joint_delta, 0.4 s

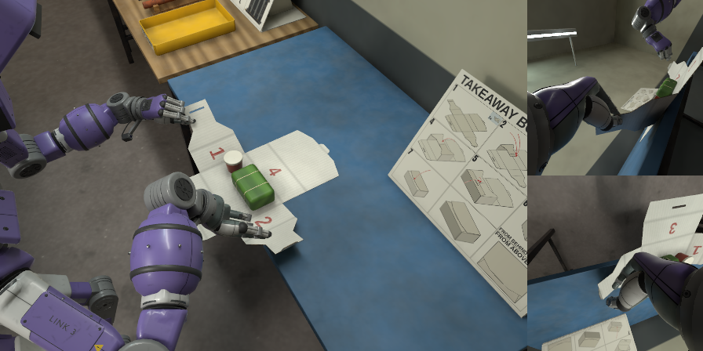R joints 79 53 -55 129 35 -90 -71, 525 -226 106, 80 -48 -36, -4 55 -83, 10, tips 15 29 125, 15 64 126, 7 44 74, -10 40 66. L joints 27 26 10 98 126 -53 -116, 523 214 76, 80 -49 -36, -3 56 -83, 0, tips 16 -39 124, 17 -52 125, 6 -45 64, -10 -43 57. Torso joints 371. Base. Camera 353 -712 867, 24 62 -75, 90 -44 -7

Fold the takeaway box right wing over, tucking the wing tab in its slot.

R390617672434827769523501t500500500i500500500m500500500r500500500 L499500500501500501501500t500494498i501506498m500500500r500500500 B500500500
